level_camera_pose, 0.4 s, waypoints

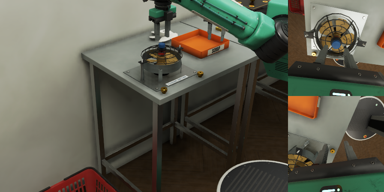R 308 638 1546, 1 100 0, 94 -1 -34, 44. L 74 613 1503, 0 100 0, 77 0 64, 44. Base. Camera 789, 0 52 86, 100 0 0
R577660637501600500594499466044 L518653626500600500577500564044 B500500500

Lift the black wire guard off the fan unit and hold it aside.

R577660636501600500585499448044 L518656626501600500576500564044
